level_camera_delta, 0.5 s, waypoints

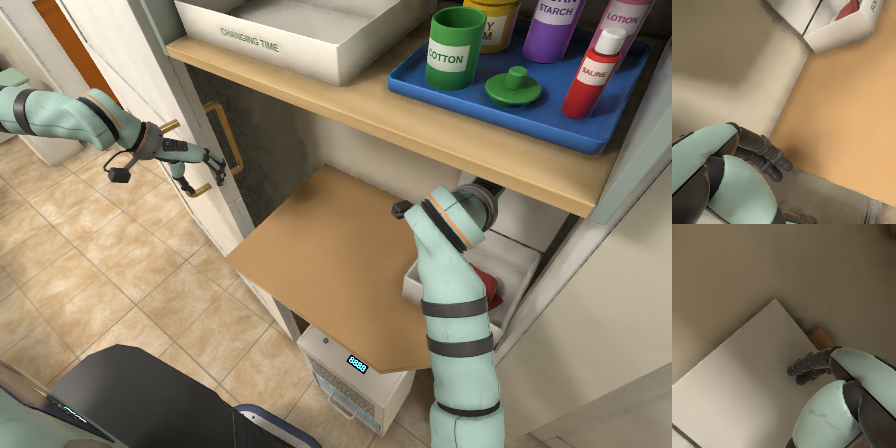R 203 441 378, 35 88 31, 59 -47 66, 81, tips 12 -16 100, 18 94 101, 3 95 102. L -297 477 492, 0 100 0, -92 0 -39, 42, tips 12 -12 105, 17 -67 105, 3 -67 105. Base. Camera 1511, -7 78 62, 100 9 0

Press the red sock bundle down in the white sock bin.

R509561454474499529500t502499499i500501499m500501500 L500500500500500500501t500500499m500500500 B500500500
